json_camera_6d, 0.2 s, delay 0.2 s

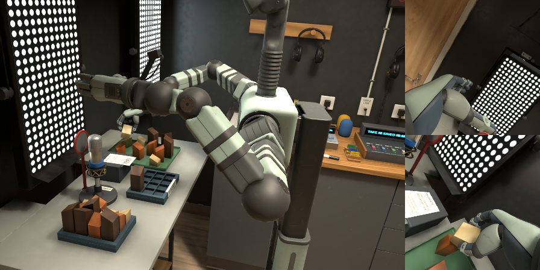R -331 -22 1458, -29 91 30, -95 -23 -23, 33, tips 13 16 104, 20 62 105, 6 62 105, -8 34 48. L -235 -133 786, -36 -30 88, 93 -5 37, 81, tips 13 10 103, 18 -89 104, 3 -89 105, -11 -90 102. Base. Camera 710, 7 -92 -38
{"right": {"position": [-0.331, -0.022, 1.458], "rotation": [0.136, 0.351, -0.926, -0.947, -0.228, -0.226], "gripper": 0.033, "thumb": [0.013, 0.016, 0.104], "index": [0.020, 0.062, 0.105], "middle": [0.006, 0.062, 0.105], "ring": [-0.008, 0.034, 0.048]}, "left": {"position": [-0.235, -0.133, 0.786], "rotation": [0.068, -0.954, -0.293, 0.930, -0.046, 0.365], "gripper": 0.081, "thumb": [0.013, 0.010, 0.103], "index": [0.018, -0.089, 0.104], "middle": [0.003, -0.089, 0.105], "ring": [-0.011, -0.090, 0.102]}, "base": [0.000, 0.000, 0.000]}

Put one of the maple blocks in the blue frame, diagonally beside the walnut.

{"right": {"position": [-0.285, 0.004, 1.366], "rotation": [-0.001, 0.382, -0.924, -0.903, -0.398, -0.163], "gripper": 0.019, "thumb": [0.014, 0.032, 0.101], "index": [0.019, 0.053, 0.103], "middle": [0.005, 0.054, 0.103], "ring": [-0.009, 0.036, 0.047]}, "left": {"position": [-0.236, -0.132, 0.786], "rotation": [0.068, -0.954, -0.293, 0.929, -0.046, 0.366], "gripper": 0.081, "thumb": [0.013, 0.010, 0.103], "index": [0.018, -0.089, 0.104], "middle": [0.003, -0.089, 0.105], "ring": [-0.011, -0.090, 0.102]}, "base": [0.000, 0.000, 0.000]}
